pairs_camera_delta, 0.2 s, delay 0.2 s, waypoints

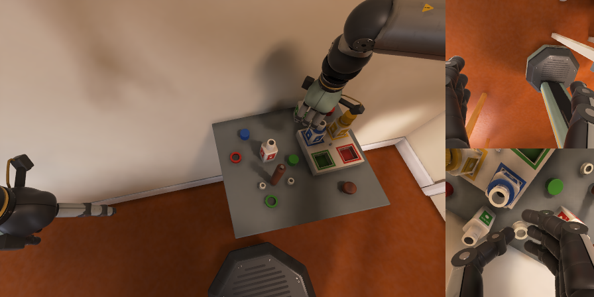R 258 -93 628, 4 41 91, -59 75 -31, 14, tips 0 -15 144, 23 12 145, 0 16 147, -23 12 145. L -306 144 427, 6 41 91, 97 -22 3, 126, tips 0 76 145, 23 -74 147, 0 -74 147, -23 -74 147. Base. Camera 707, -6 -41 -91

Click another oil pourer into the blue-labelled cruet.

R: position x=+46 y=+1 z=-9 rotation rx=-0.2 ry=+0.3 rz=-0.1 grip=-12 thumb thumb_x=+0 thumb_y=+5 thumb_z=-2 index index_x=+0 index_y=+0 index_z=+0 middle middle_x=+0 middle_y=-8 middle_z=-3 ring ring_x=+0 ring_y=+0 ring_z=+0 | L: position x=-1 y=+0 z=+0 rotation rx=+0.1 ry=-0.1 rz=+0.0 | base forward=+0 left=+0 turn_left=+0.0
